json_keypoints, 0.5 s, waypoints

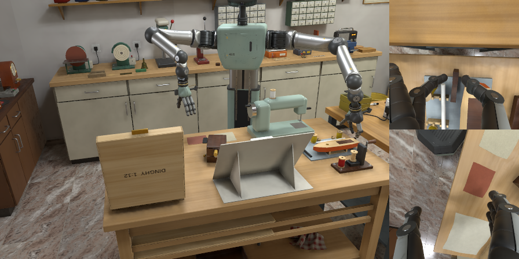R 423 -301 951, 1 1 -100, 71 71 1, 126, tips 0 -75 145, 23 74 147, 0 74 147, -23 74 147. L 421 662 853, -16 16 -97, 92 37 -9, 26, tips 0 23 145, 23 -102 130, 0 -21 147, -23 -103 129. Base. Camera 2246 211 1675, -88 -22 -41, -22 97 -4
{"right": {"points": [422.1, -302.7, 1070.6, 371.4, -353.1, 949.7, 474.4, -249.5, 951.6], "thumb": [0.0, -75.3, 145.1], "index": [23.0, 73.7, 146.7], "middle": [0.0, 73.7, 146.7], "ring": [-23.0, 73.7, 146.7]}, "left": {"points": [440.3, 643.3, 969.8, 442.7, 670.9, 850.8, 400.3, 653.9, 854.8], "thumb": [0.0, 23.1, 144.7], "index": [23.0, -101.8, 130.0], "middle": [0.0, -20.5, 146.6], "ring": [-23.0, -102.8, 128.9]}, "base": [0.0, 0.0, 0.000]}

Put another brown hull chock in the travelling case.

{"right": {"points": [422.0, -302.6, 1070.7, 371.3, -352.9, 949.8, 474.3, -249.3, 951.7], "index": [23.0, 73.6, 146.8], "middle": [0.0, 73.6, 146.8], "ring": [-23.0, 73.6, 146.8]}, "left": {"points": [439.8, 642.9, 938.0, 442.7, 670.6, 819.0, 399.8, 653.4, 823.0], "thumb": [0.0, 23.0, 144.8], "index": [23.0, -103.3, 129.3], "middle": [0.0, -20.9, 146.7], "ring": [-23.0, -102.9, 129.4]}}
